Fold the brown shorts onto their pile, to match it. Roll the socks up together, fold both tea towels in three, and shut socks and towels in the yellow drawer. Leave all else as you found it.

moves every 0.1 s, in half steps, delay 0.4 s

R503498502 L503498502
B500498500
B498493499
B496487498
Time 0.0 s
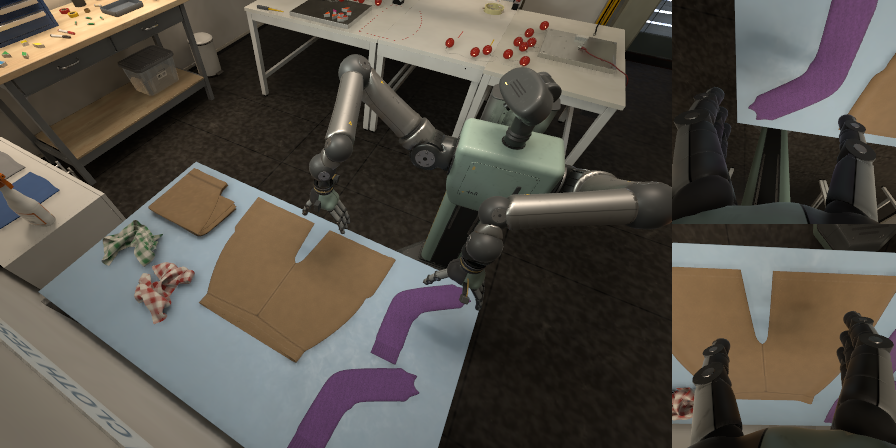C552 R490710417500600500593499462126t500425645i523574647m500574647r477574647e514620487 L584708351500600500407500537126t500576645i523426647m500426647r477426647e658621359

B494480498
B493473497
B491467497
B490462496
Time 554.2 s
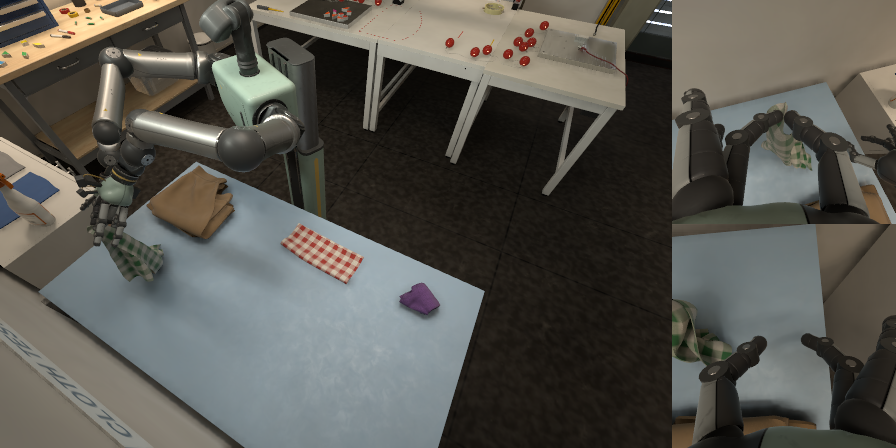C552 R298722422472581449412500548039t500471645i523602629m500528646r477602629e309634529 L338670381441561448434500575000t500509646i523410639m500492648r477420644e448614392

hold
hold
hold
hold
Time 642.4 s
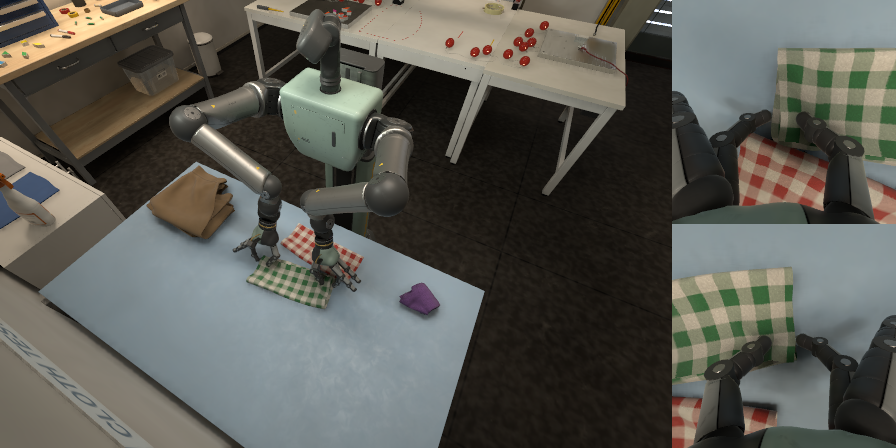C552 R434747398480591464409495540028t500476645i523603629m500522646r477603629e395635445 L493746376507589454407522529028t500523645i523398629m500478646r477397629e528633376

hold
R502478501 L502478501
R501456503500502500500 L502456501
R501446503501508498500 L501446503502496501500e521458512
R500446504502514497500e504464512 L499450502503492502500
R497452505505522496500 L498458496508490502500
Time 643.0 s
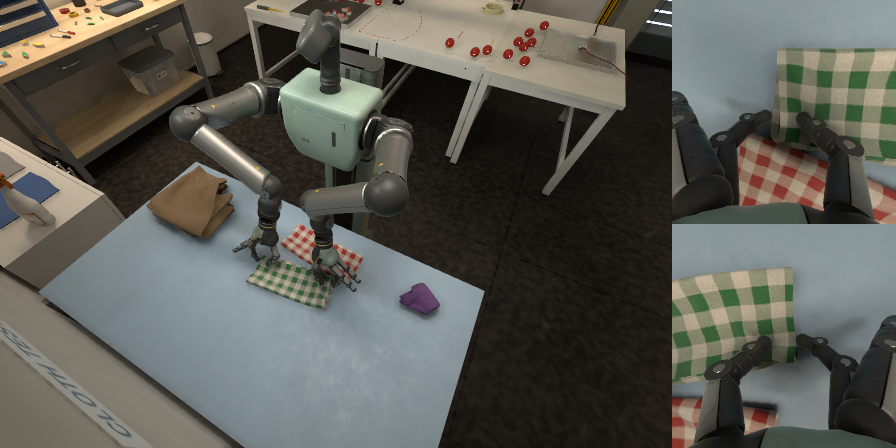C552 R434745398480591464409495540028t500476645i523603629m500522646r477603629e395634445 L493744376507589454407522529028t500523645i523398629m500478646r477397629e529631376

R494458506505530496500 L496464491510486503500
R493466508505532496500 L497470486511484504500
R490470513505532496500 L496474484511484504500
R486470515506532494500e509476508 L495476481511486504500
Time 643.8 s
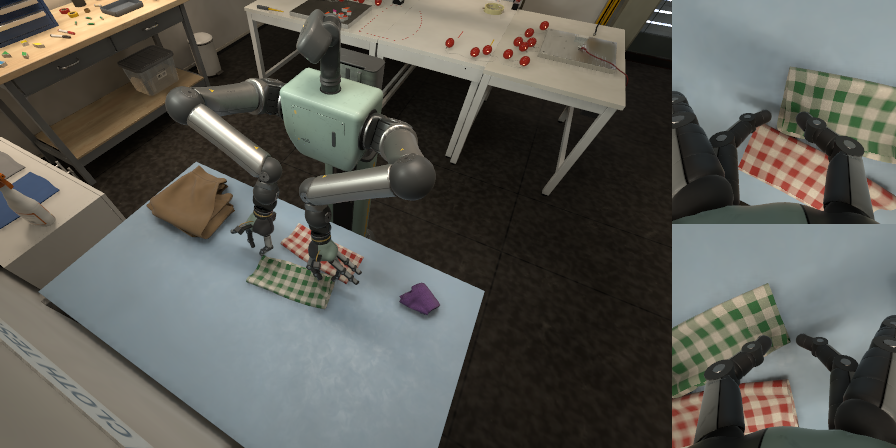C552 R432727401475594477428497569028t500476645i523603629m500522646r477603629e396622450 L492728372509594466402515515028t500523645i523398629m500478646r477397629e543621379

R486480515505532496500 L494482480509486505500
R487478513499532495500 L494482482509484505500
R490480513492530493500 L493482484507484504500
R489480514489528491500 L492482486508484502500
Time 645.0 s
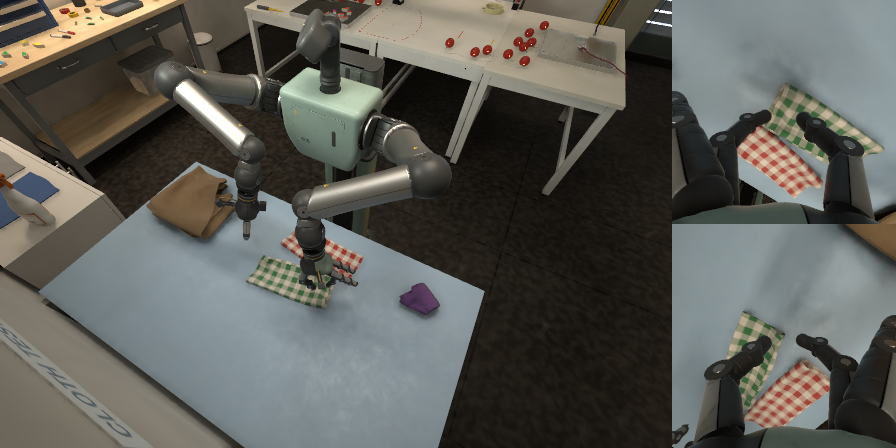C552 R424715409480597485488513598028t500476645i523603629m500522646r477603629e387613462 L488718360508599488402506482028t500523645i523398629m500478646r477397629e549621379

R494486513485528491500 L495486485505484503500e486492503
R494488513485528491500 L493488484505484503500e488498500
R494488513486528492500 L495488485508484502500
R494490513486528492500 L497490486508484502500
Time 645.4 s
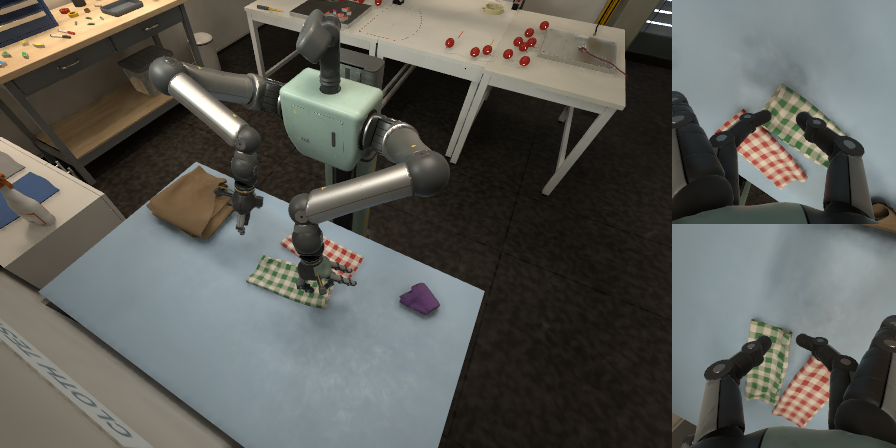C552 R423711411482596478511525596028t500476645i523603629m500522646r477603629e382613468 L487716356508599493405505471028t500523645i523398629m500478646r477397629e548619380

R496490511485528493500 L494492487505486503500
R498492511489522496500e493496512 L495494490503488502500
R499494509493514496500e497496510 L497494493502492501500
R500498504497508498500e495500504 L499496497502496501500
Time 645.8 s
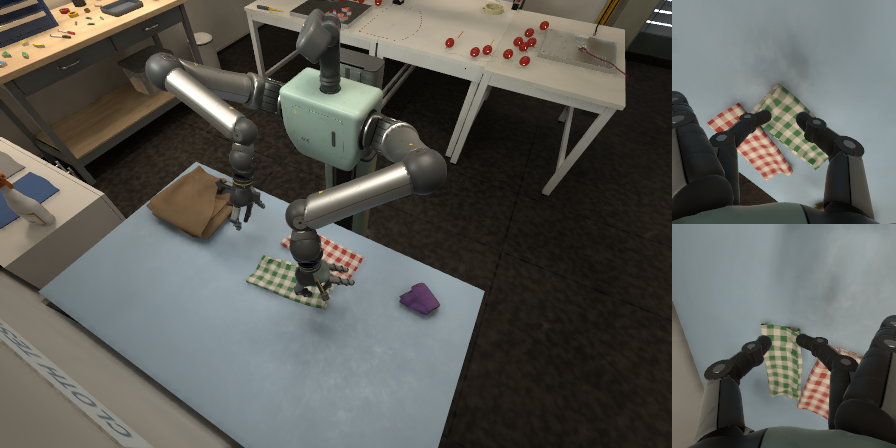C552 R421709413483594471533533588028t500476645i523603629m500522646r477603629e379613473 L486713352506600500409505459028t500523645i523398629m500478646r477397629e546619380

R501500503498502499500 L501498503
hold
R501498503
hold
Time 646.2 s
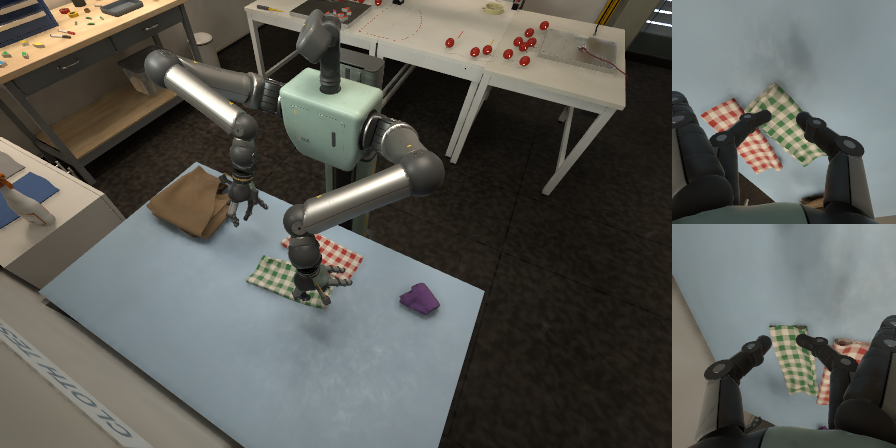C552 R421708415482593467545537581028t500476645i523603629m500522646r477603629e378612475 L485712351505600502411505454028t500523645i523398629m500478646r477397629e545619380

Lt500508503i500504503m500493502r500504503
Lt500525506i500512509m500477505r500513510
Lt500538504i500521514m500464503r500521514
Lt500542499i500523513m500457498r500524514
Lt500531496i500518509m500469496r500518509
Lt500519495m500482496
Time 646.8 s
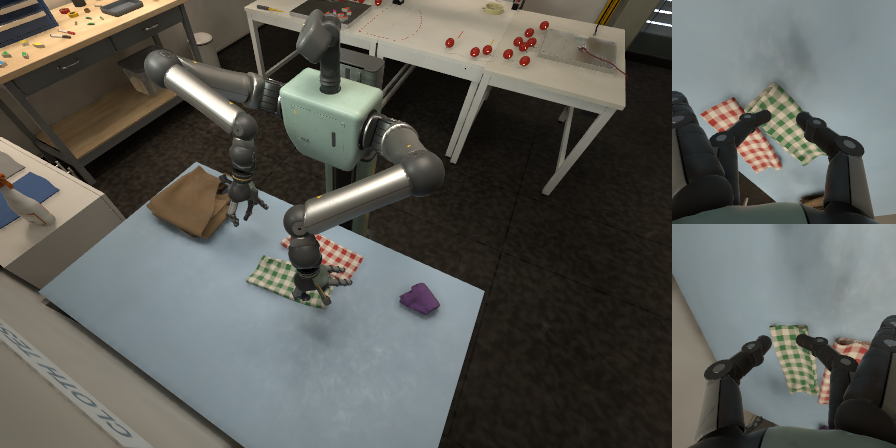C552 R421708415482593467545537581028t500476645i523603629m500522646r477603629e378612476 L485713351505600502411505454043t500530647i523402633m500470649r477402633e546619380

Lt500512496
hold
Lt500504498
Rt500493502i500496503m500508502r500496503
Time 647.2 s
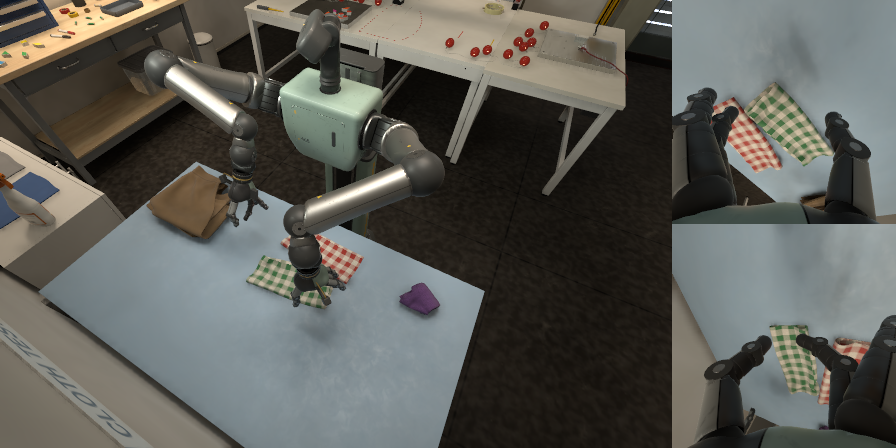C552 R421708415482593467545537581028t500476645i523603629m500522646r477603629e378612476 L485713351505600502411505454120t500568648i523424646m500430648r477424646e546619380

Rt500476505i500488509m500521504r500488509
Rt500462504i500479514m500539503r500479514
Rt500458499i500477513m500540499r500477513
Rt500468496i500482509r500482509
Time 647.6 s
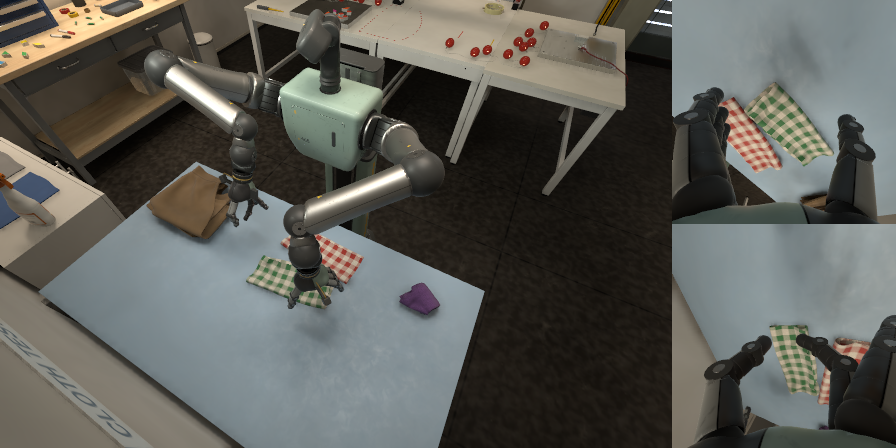C552 R421708415482593467545537581030t500475645i523602630m500523647r477602630e378612476 L485713351505600502411505454126t500575645i523426646m500427647r477426646e546619380

Rm500518495
Rt500488496m500509498
hold
Rt500496498
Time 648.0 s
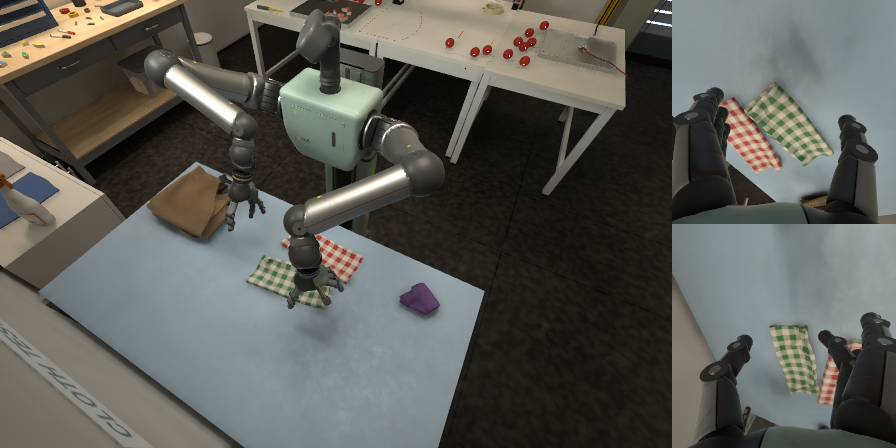C552 R421708415482593467545537581104t500440650i523581644m500561650r477581644e378612476 L485713351505600502411505454126t500576645i523426646m500427647r477426646e546619380

B496506504
B488517512
B480528520
B473537526
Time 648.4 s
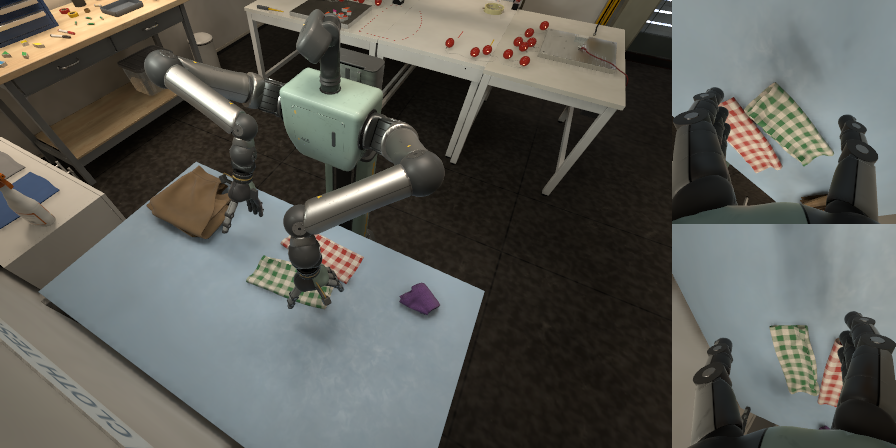C552 R421708415482593467545537581126t500425646i523574646m500574647r477574646e378612476 L485713351505600502411505454126t500576645i523426646m500427647r477426646e546619380

B467544532
B464548535
B464549535
B466546533
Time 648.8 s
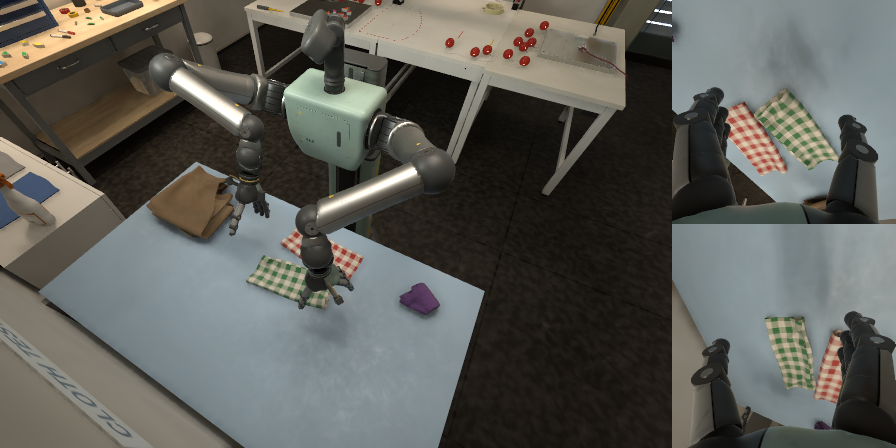C552 R438708412484593466540537584126t500424645i523574646m500574647r477574646e393612470 L506713352505600502414506449126t500576644i523426646m500427647r477426646e566619384

B469542531
B475534525
B482525518
B491513510
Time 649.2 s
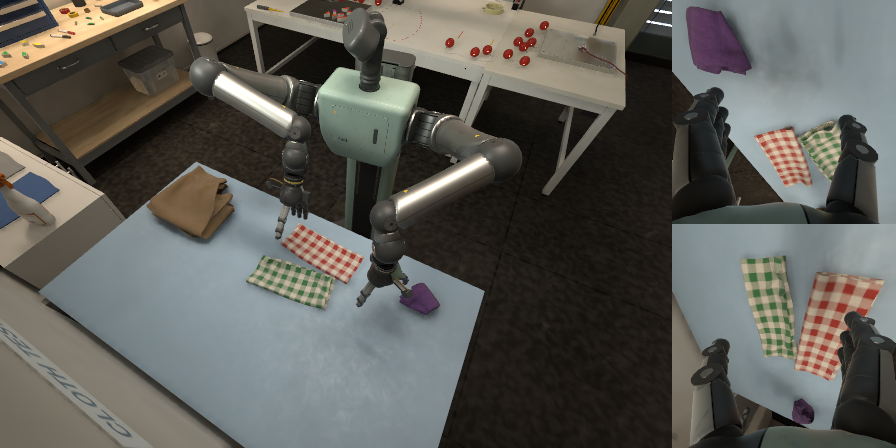C552 R470708410487593465532538587126t500424645i523574646m500574647r477574646e422612463 L543712356504600503419505441126t500576644i523426646m500427647r477426646e603619395

hold
hold
hold
L505498503
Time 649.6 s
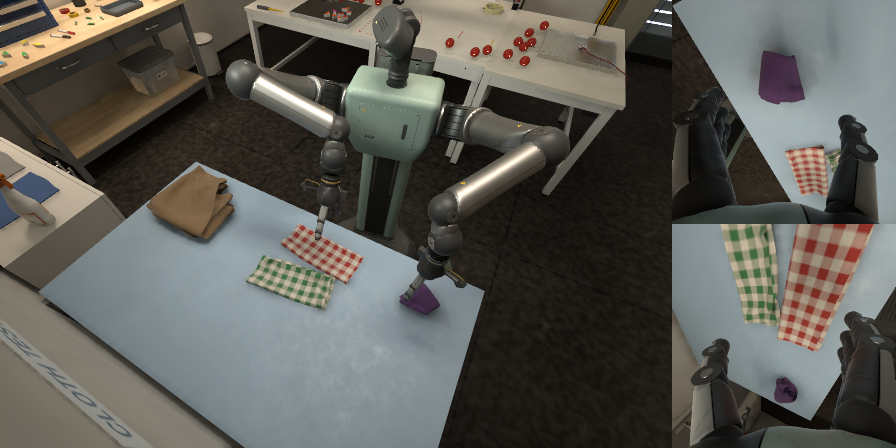C552 R494708410489593464526538589126t500424645i523574646m500574647r477574646e438613461 L570713362504600503423505436126t500576644i523426646m500427647r477426646e623619403

hold
hold
hold
hold
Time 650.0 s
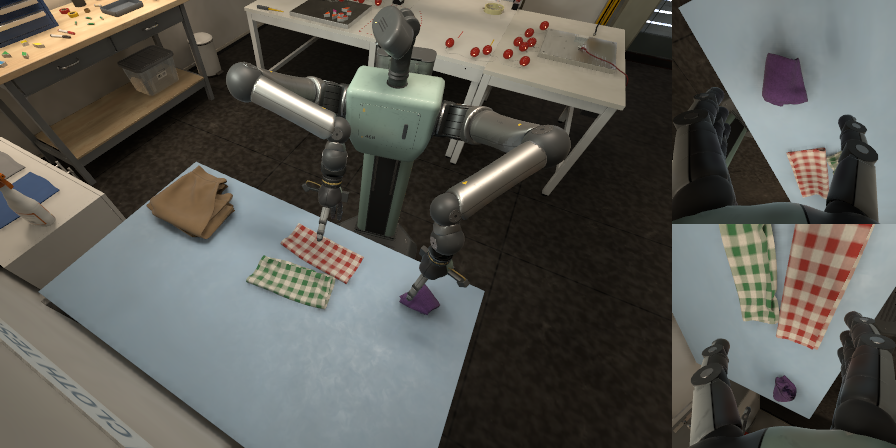C552 R493708410490593464526537589126t500424645i523574646m500574647r477574646e438613460 L569713361504600503423505436126t500576644i523426646m500427647r477426646e623619403

L499512502499500502500t500497500i500502500m500501499r500502500
R501498503 L502528501t500494500i500506500m500505500r500506500
L503546502498500503500i500509500m500508500r500509500
L504554500494500506500t500495500i500505500m500505500r500505500
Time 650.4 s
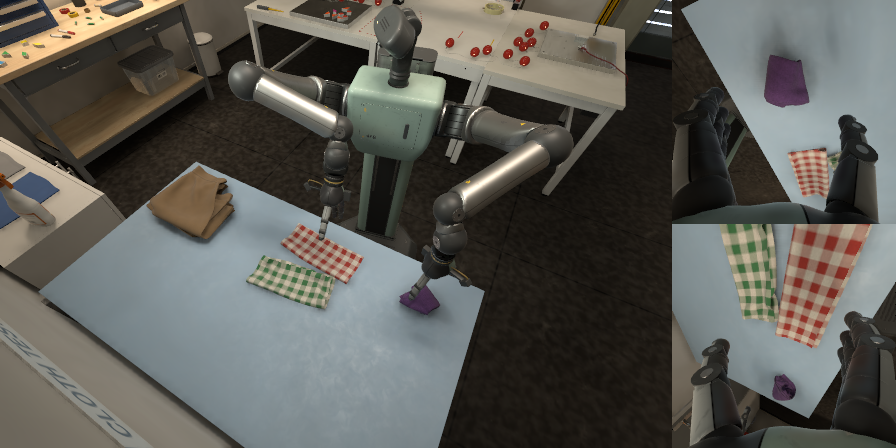C552 R493708410490593464526537589126t500424645i523574646m500574647r477574646e438612460 L570713361504600503424505436126t500576644i523426646m500427647r477426646e623619403

L504560500494500506500t500496500i500505500m500504500r500505500
L503560502495500504500m500503500
L502560501495500504500t500497500
L502560501497500505500t500499501m500501500
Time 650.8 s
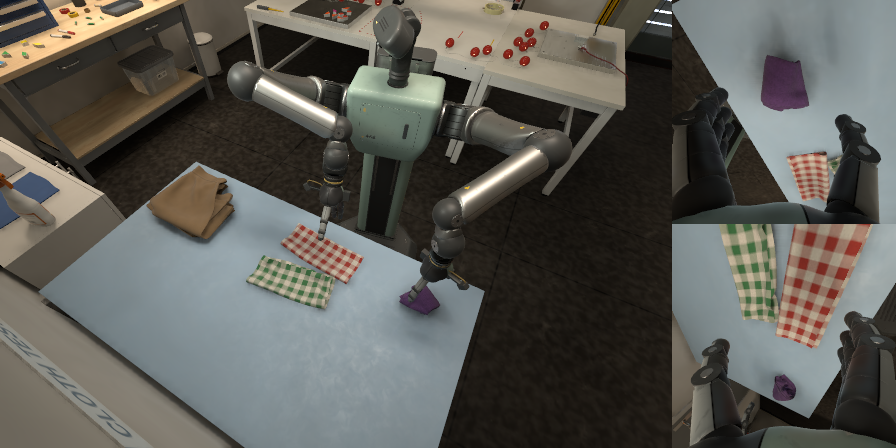C552 R493708410490593464526537589126t500424645i523574646m500574647r477574646e438612460 L570720361502600502423503436119t500570645i523434647m500433647r477433647e626625401

L503560502498500503500t500494502i500503501m500503501r500503501e512550488
L503558502t500498500i500500499m500501500r500501500
L502546501t500496500i500502500m500501500r500502500
L499530502t500501499i500499500m500499500r500499500
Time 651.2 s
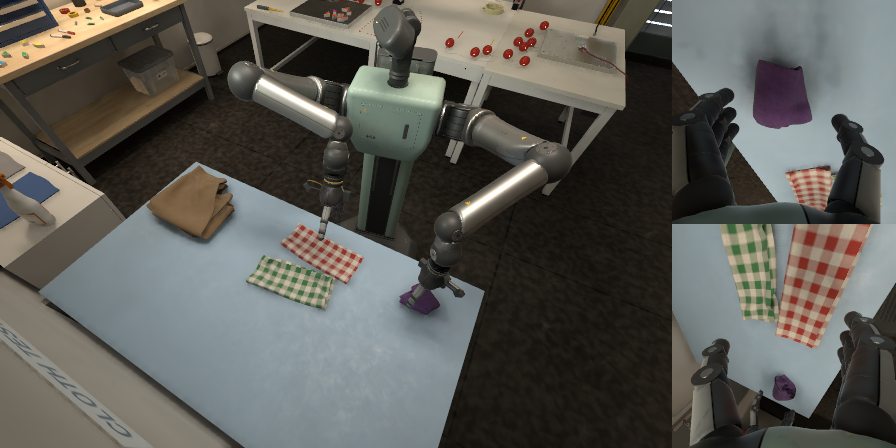C552 R493708410490593464526537589126t500424645i523574646m500574647r477574646e438612460 L570734361499600499423498436112t500566645i523437647m500437647r477437647e628632399

L500512504i500499500m500499499
L501502503
hold
hold
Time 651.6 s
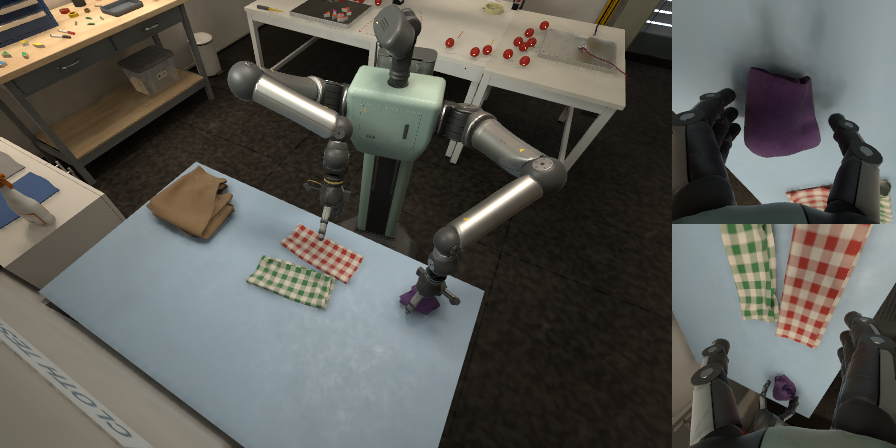C552 R493708410490593464526537589126t500424645i523574646m500574647r477574646e438612460 L571746361498600498423497436108t500563646i523438647m500438647r477439647e628640397

hold
L501500503t500496500i500503500m500504501r500502500
L501502503t500492500i500507500m500508501r500506500
L501504505t500490500i500510500m500511500r500509500
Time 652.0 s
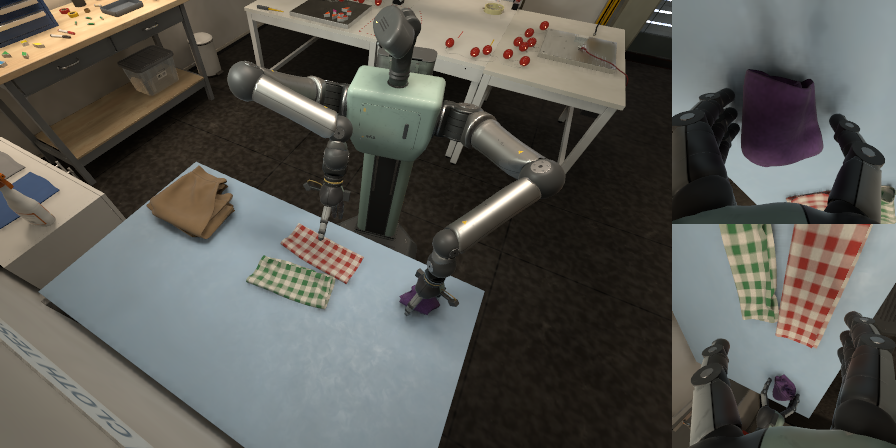C552 R493708410490593464526537589126t500424645i523574646m500574647r477574646e438612460 L571747361498600498423497436110t500565645i523437647m500437646r477437647e628640397

L502504504t500490500i500511500m500511500r500511500
L501502503i500511500m500511500r500511500
Lt500494500i500511500m500511500r500511500
Lt500495500i500511500m500511500r500511500
Lt500493500i500512500m500511500r500511500
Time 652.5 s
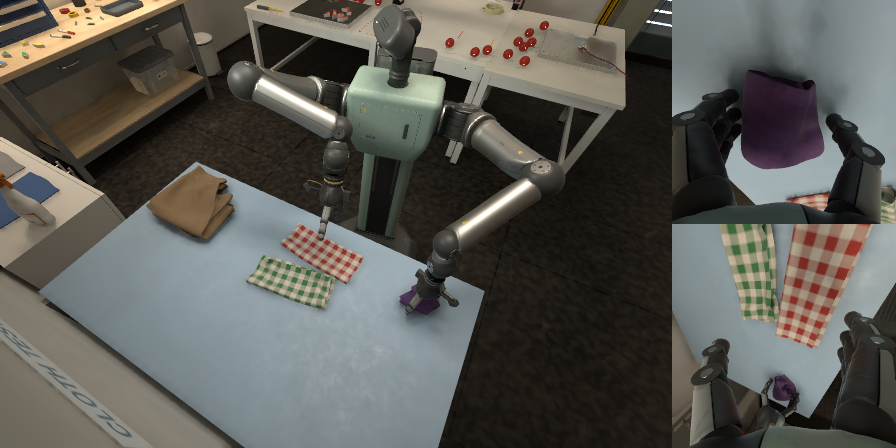C552 R493708410490593464526537589126t500424645i523574646m500574647r477574646e438612460 L571747361498600498423497436094t500557645i523445647m500446647r477444647e629641397

Lt500492500i500512500m500512500r500511500
Lt500491500i500511500m500511500r500512500
Lt500490500i500505500m500505500r500505500
Lt500491500i500504500m500504500r500505500
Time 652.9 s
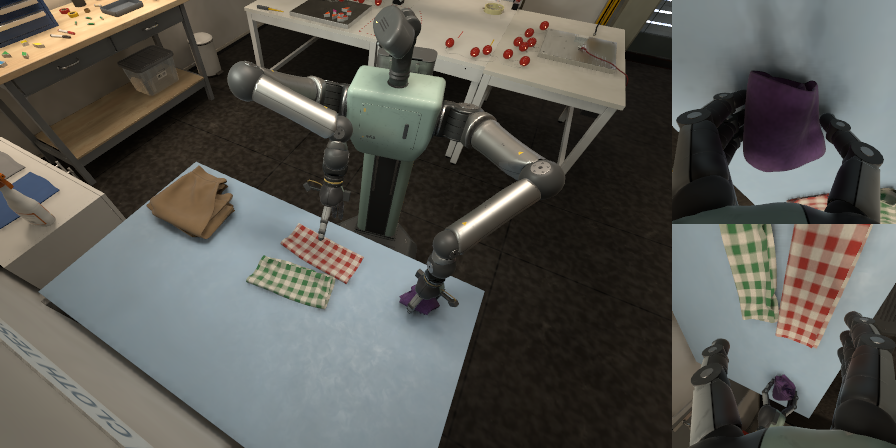C552 R493708410490593464526537589126t500424645i523574646m500574647r477574646e438612460 L571748361498600498423497436075t500551645i523458647m500459647r477457647e629641397

Lt500490500r500504500
Lt500499500i500501500m500501500r500502500
Lt500496499i500504499m500504499r500504499
Lt500495499i500506499m500506499r500505499
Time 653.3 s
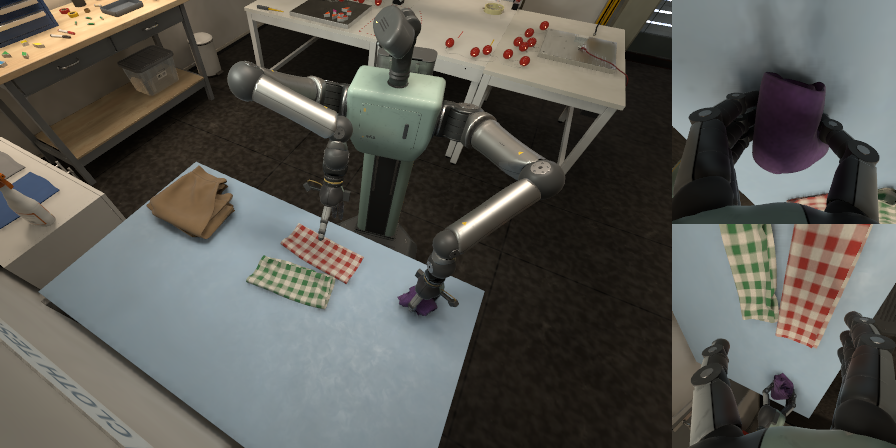C552 R493708410490593464526537589126t500424645i523574646m500574647r477574646e438612460 L571748361498600498423497436056t500542645i523468647m500469647r477467647e629641397

hold
Lt500495499r500504500
Lt500496499i500503500m500504500r500504500
Li500503500
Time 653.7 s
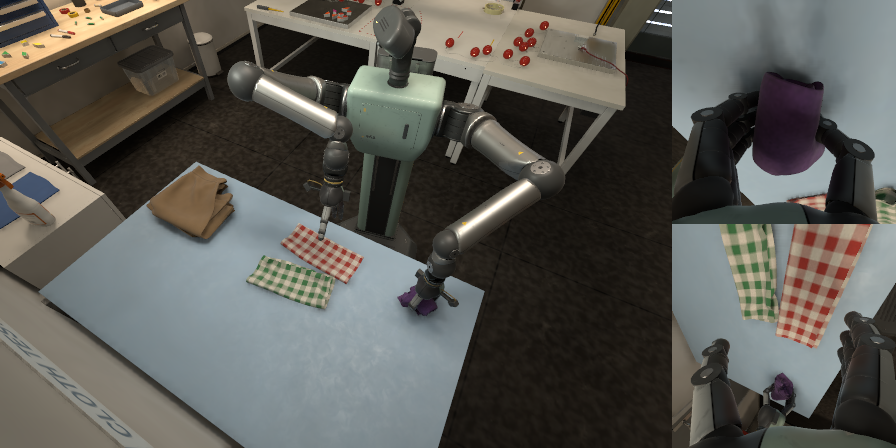C552 R493708410490593464526537589126t500424645i523574646m500574647r477574646e438612460 L571748361498600498423497436044t500535645i523473646m500473646r477473646e629641397

Lt500498500
hold
hold
Lt500500501
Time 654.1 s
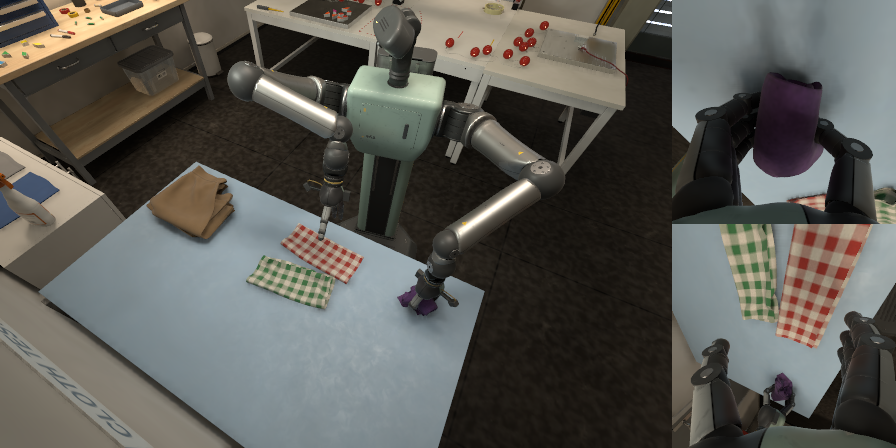C552 R493708410490593464526537589126t500424645i523574646m500574647r477574646e438612460 L571748361498600498423497436037t500531644i523477646m500477646r477476646e629641397

hold
Lt500501500
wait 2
Lt500497500i500502500m500502500r500502500
Lt500495499i500503500m500503500r500503500
hold
Lt500495499i500503500m500503500
Lm500503500r500502500
Li500502500r500503500
Lt500497500i500502500m500503500
Lt500497500i500502500
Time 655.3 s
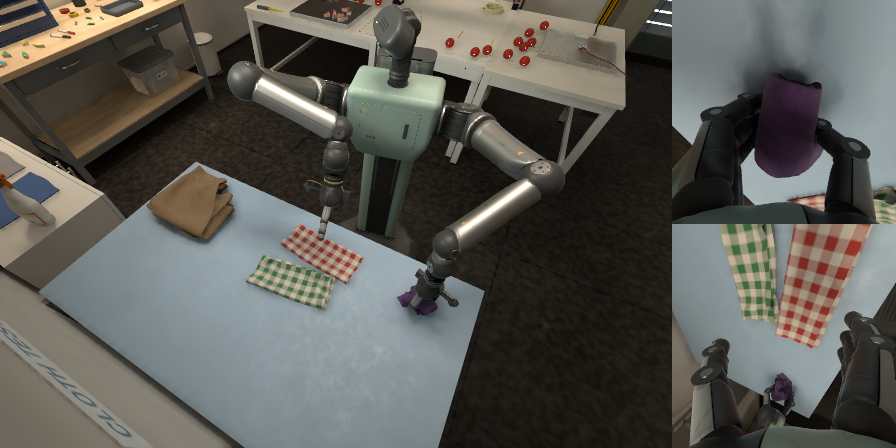C552 R493708410490593464526537589126t500424645i523574646m500574647r477574646e438612460 L571748361498600498423497436029t500527644i523481646m500481646r477480646e629641397

Lt500497500i500502500r500502500
Lt500497499i500503499m500503499r500503499
Lt500496499m500503499
L501492503
L501480503t500497500i500502500
L499466502
L499454502m500502500r500502500
L501446503499498502500
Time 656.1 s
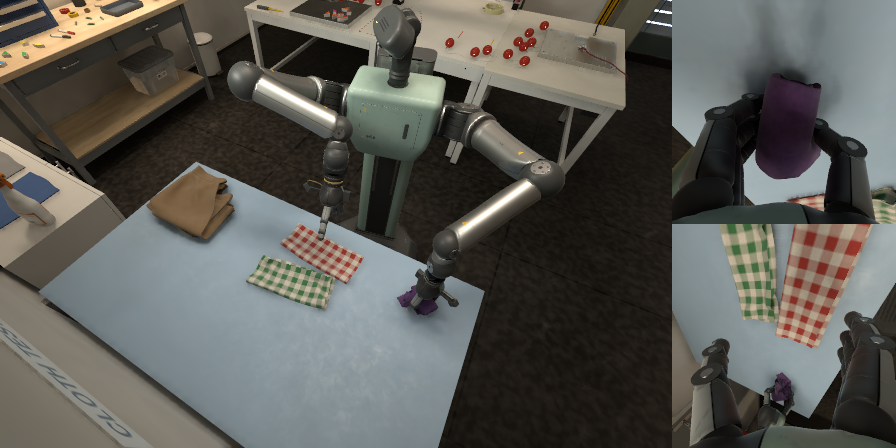C552 R493708410490593464526537589126t500424645i523574646m500574647r477574646e438612460 L571747361498600498423497436023t500524644i523484645m500483646r477483646e629641397

L500444504499494502500t500499500
L498444503496490502500
L495446504496488502500t500500501
L495448509498486503500t500501500r500500501
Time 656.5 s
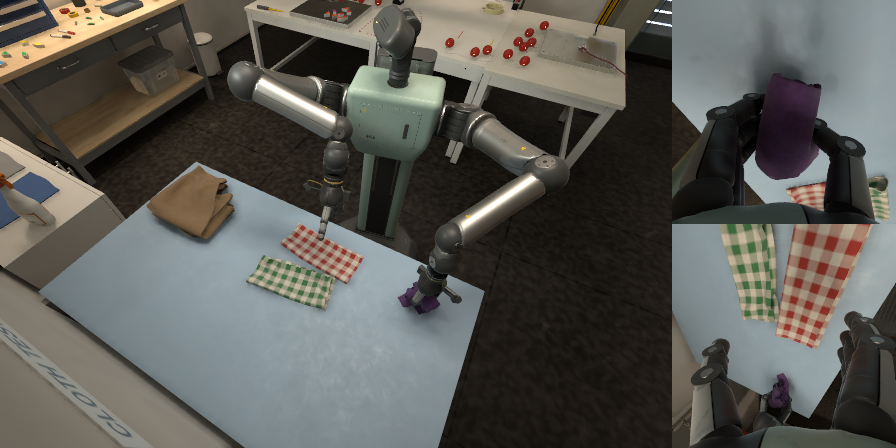C552 R493708410490593464526537589126t500424645i523574646m500574647r477574646e438612460 L571737361497600497424496435022t500524644i523485646m500484646r477484646e631636399

L492448509495482504500m500501500e509474512
L492450514495478504500i500500501
L488452521494476506500
L483456527492476505500
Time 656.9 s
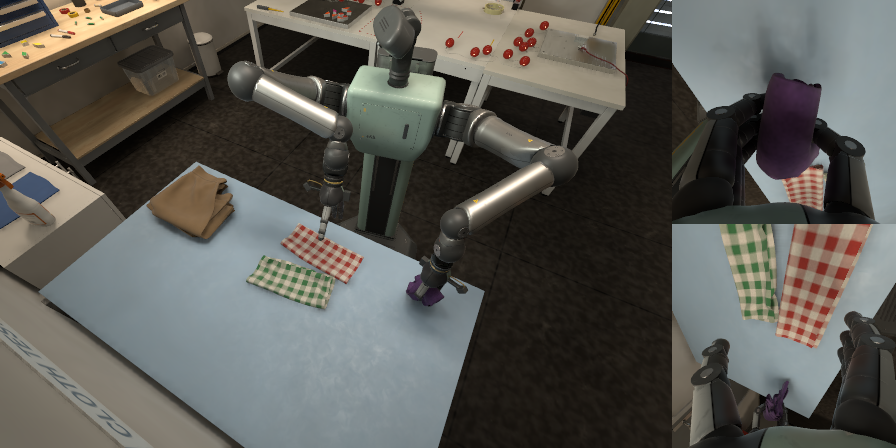C552 R493708410490593464526537589126t500424645i523574646m500574647r477574646e438612460 L570726362495600494431492428023t500525645i523485646m500484646r477484646e634632401

L482458534492474505500
L483462532495476504500
L487472525496482502500e496480507
L491484515497490501500e494480506
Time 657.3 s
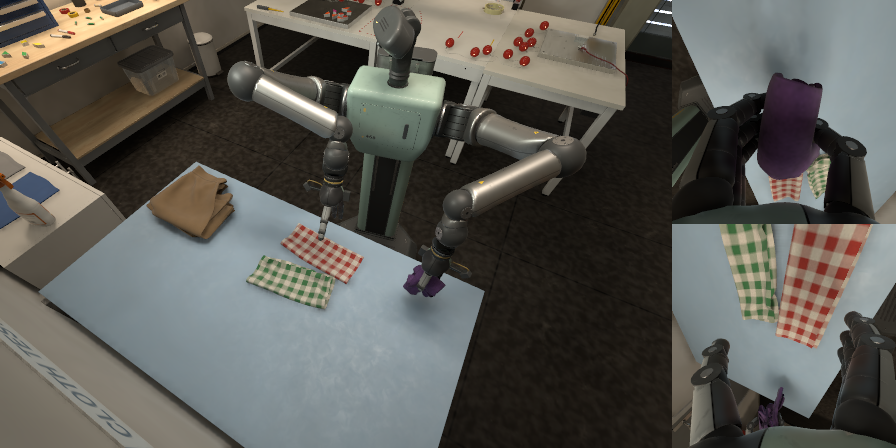C552 R493708410490593464526537589126t500424645i523574646m500574647r477574646e438612460 L567716366493599488446486417024t500526644i523484647m500484646r477484647e637627404

L495494509
hold
hold
L501498503
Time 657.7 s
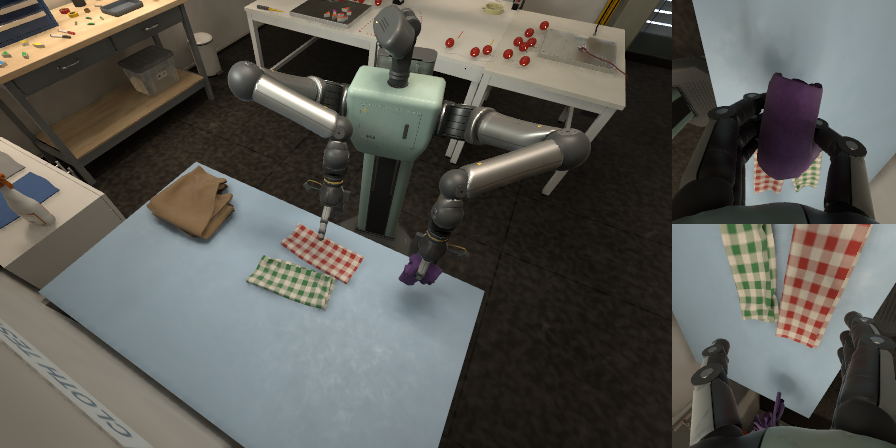C552 R493708410490593464526537589126t500424645i523574646m500574647r477574646e438613460 L565711370492598484456482412024t500526644i523484647m500484646r477484647e637623406

hold
hold
hold
L501498503
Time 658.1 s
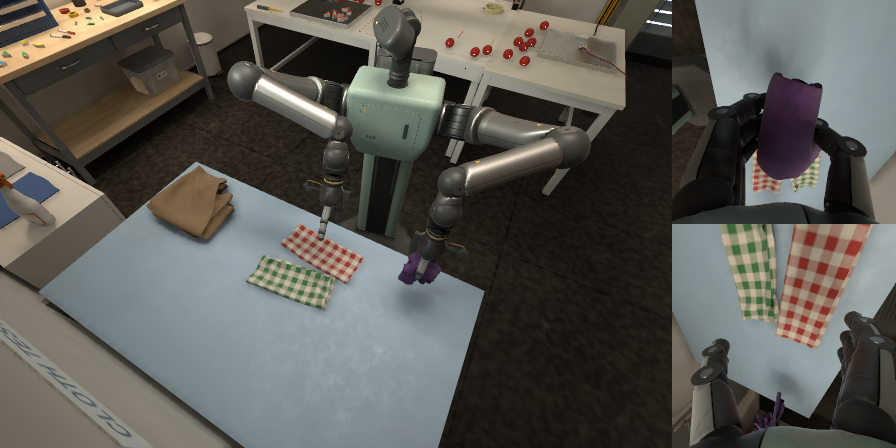C552 R493708410490593464526537589126t500424645i523574646m500574647r477574646e438613460 L565711371492598484456483412024t500526644i523484647m500484646r477484647e637623406

hold
hold
hold
hold
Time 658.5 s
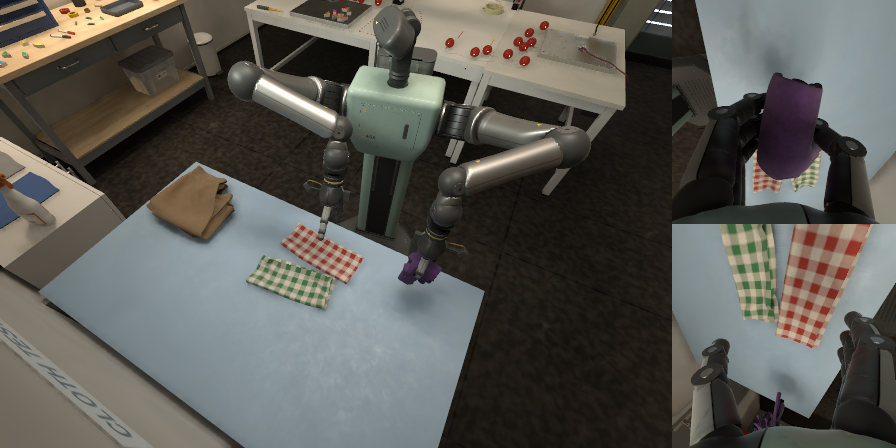C552 R493708410490593464526537589126t500424645i523574646m500574647r477574646e438613460 L565711371492598484456483412024t500526644i523484647m500484646r477484647e637623406

B497498499
B492493498
L499496506 B485487496
B479482494
B474478492
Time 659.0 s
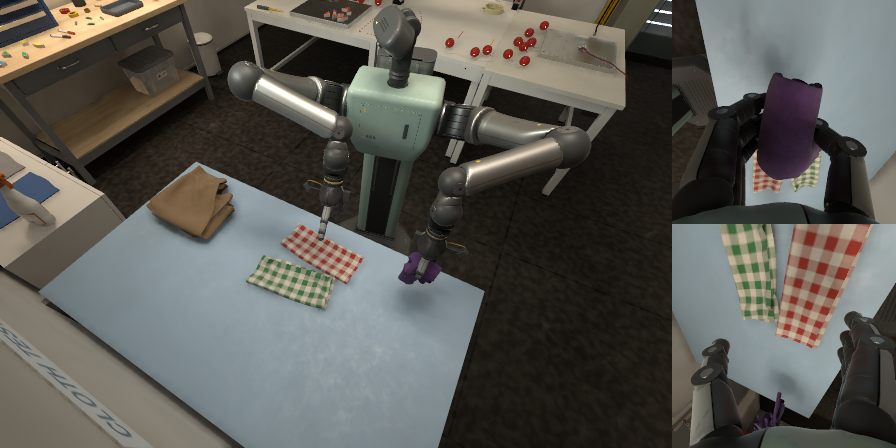C552 R493708410490593464526537589126t500424645i523574646m500574647r477574646e438612461 L565711371492599485456483412024t500526644i523484647m500484646r477484647e637623406

B468474491
B464470490
B460466488
B455463487
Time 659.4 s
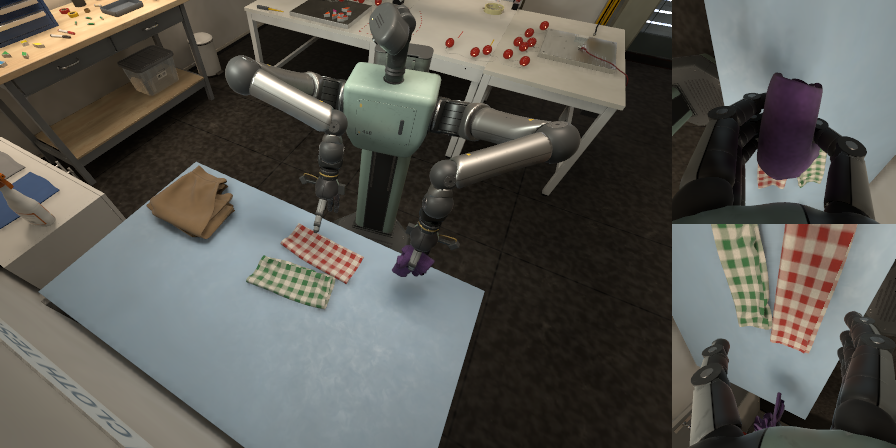C552 R487708422489593464528537588126t500424645i523574646m500574647r477574646e433612473 L558711381492598485454483413024t500526644i523484647m500484646r477484647e631623415

B452461486
B449458485
B447456485
B445455484
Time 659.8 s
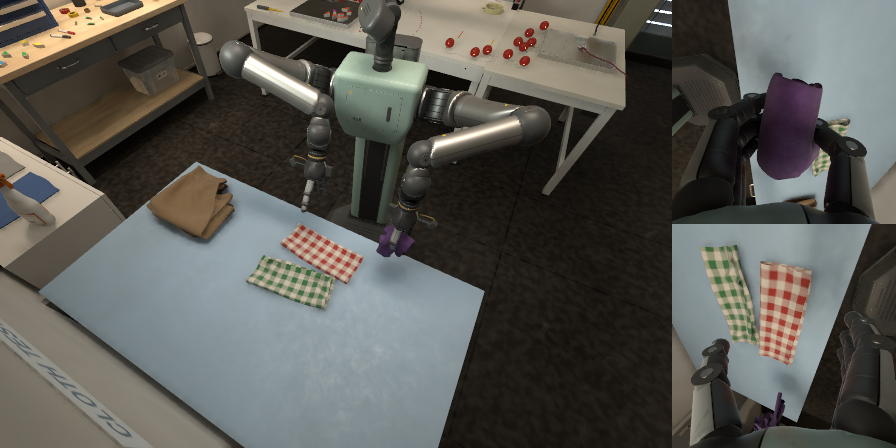C552 R476708445488593465531537588126t500424645i523574646m500574647r477574646e423612498 L545711402492599485451483414024t500526644i523484647m500484646r477484647e619623433

B445455484
B445454484
B446455484
B447457485
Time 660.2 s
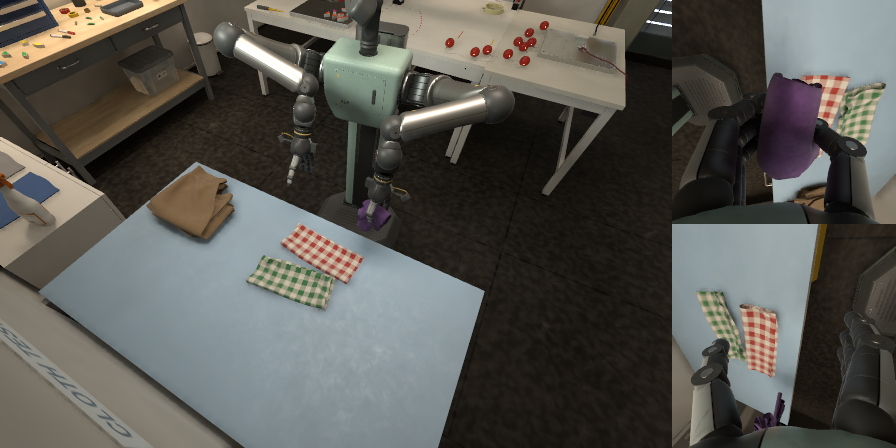C552 R461708476486593465535537586126t500424645i523574646m500574647r477574646e411612532 L528711430491598485447483417024t500526644i523484647m500484646r477484647e604623458

B449458485
B453461486
B456463487
B460467488
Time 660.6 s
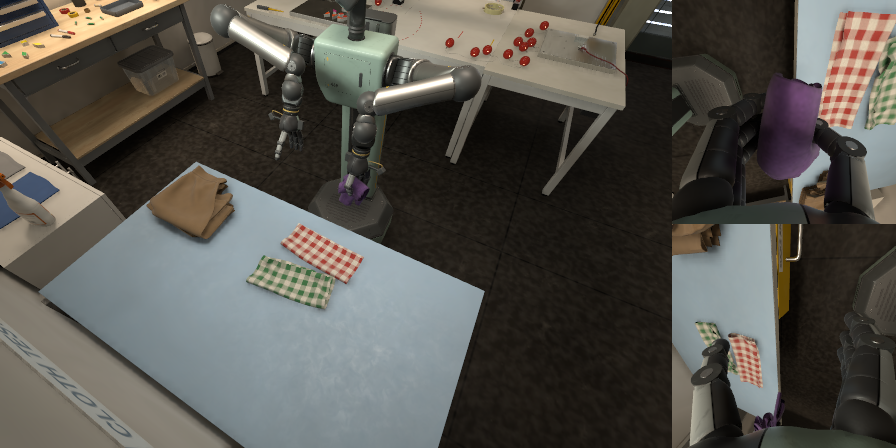C552 R448708509485593466539537584126t500424645i523574646m500574647r477574646e401613567 L513711460490598486443483419024t500526644i523484647m500484646r477484647e590623484

B464470490
B469474491
B474478492
B480483494
